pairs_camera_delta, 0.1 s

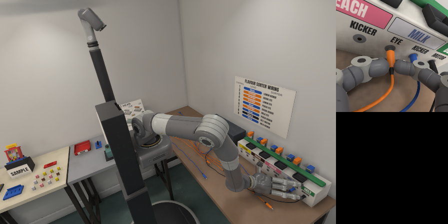R 601 384 929, 97 15 21, 22 -7 -97, 5, tips 0 -16 158, 30 98 176, 0 12 160, -30 94 177. Base. Camera 882, -14 -88 -45

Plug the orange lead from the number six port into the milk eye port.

position x=+4 y=-2 z=+1 rotation rx=+0.2 ry=-0.1 rz=-0.6 grip=-5 thumb thumb_x=+0 thumb_y=+5 thumb_z=-3 index index_x=+0 index_y=+0 index_z=+0 middle middle_x=+0 middle_y=-10 middle_z=-6 ring ring_x=+0 ring_y=+0 ring_z=+0 | base forward=+0 left=+0 turn_left=+0.0
